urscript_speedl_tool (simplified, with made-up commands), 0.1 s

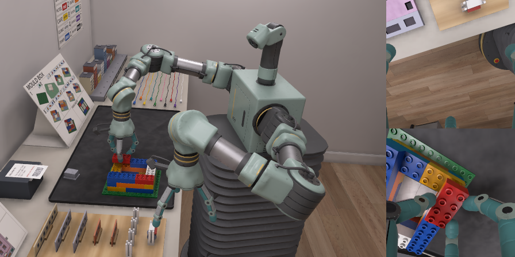R -205 756 1147, 0 100 -4, 1 4 100, 36, tips 0 -29 147, 20 14 145, -20 14 145. L 21 637 733, 0 100 0, -20 0 98, 142, tips 0 82 147, 71 -41 147, -71 -41 147. Base. Camera 843, 4 48 88, 100 -8 0

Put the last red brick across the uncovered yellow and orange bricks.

right: speedl(in_tool([0.003, 0.002, 0.017, 0.00, 0.00, 0.00]), a=5)
right: rq_move(217)
right: set_thumb([0.000, 0.000, 0.000])
right: set_index([0.000, 0.000, 0.000])
right: set_middle([0.000, 0.000, 0.000])
left: speedl(in_tool([0.000, 0.000, 0.000, 0.00, 0.00, 0.00]), a=5)
left: rq_move(0)
left: set_thumb([0.000, 0.000, 0.000])
left: set_index([0.000, 0.000, 0.000])
left: set_middle([0.000, 0.000, 0.000])
set_base([0.000, 0.000, 0.00])
